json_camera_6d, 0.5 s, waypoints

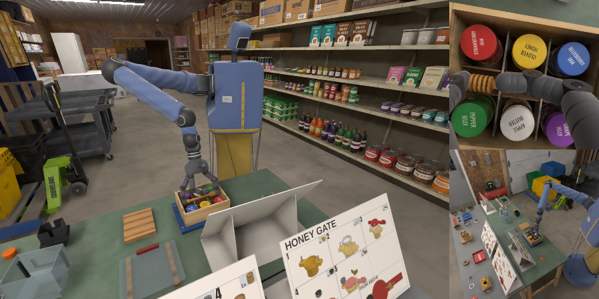R -105 213 941, 16 98 12, -87 20 -46, 86, tips 0 -79 177, 15 -19 145, -15 79 178. Base. Camera 1485, -2 -90 -44
{"arm": {"position": [-0.105, 0.213, 0.941], "rotation": [0.475, 0.034, -0.879, -0.865, 0.200, -0.460], "gripper": 0.086, "thumb": [0.000, -0.079, 0.177], "index": [0.015, -0.019, 0.145], "middle": [-0.015, 0.079, 0.178]}, "base": [0.000, 0.000, 0.000]}

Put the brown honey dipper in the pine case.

{"arm": {"position": [-0.104, 0.225, 0.948], "rotation": [0.476, 0.035, -0.879, -0.865, 0.199, -0.461], "gripper": 0.071, "thumb": [0.000, -0.071, 0.178], "index": [0.015, -0.019, 0.146], "middle": [-0.015, 0.065, 0.181]}, "base": [0.000, 0.000, 0.000]}
